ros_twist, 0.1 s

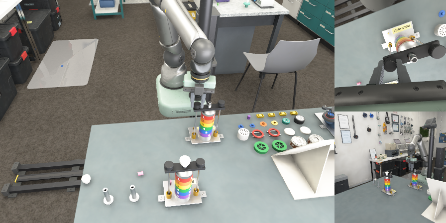R 5 446 202, 0 0 -100, -97 22 0, 25. Camera 188 1133 789, -7 -74 -66, -100 10 0

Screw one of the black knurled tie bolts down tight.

twist: {linear: {x: 0.000, y: 0.000, z: 0.000}, angular: {x: 0.00, y: -0.01, z: -2.10}}
gripper: {position: 0.000}
